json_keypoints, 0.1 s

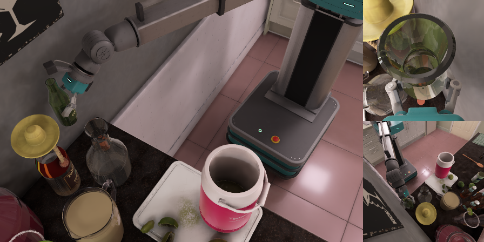R 1083 -330 252, 77 -15 -62, -18 -98 1, 52. Camera 1318 287 980, -45 -37 -82, -62 79 -1
{"arm": {"points": [990.7, -312.0, 326.2, 1089.8, -294.9, 251.5, 1076.5, -365.5, 252.3]}}

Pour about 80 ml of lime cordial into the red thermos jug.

{"arm": {"points": [990.2, -311.8, 326.3, 1088.5, -299.4, 251.7, 1077.0, -360.7, 252.4]}}
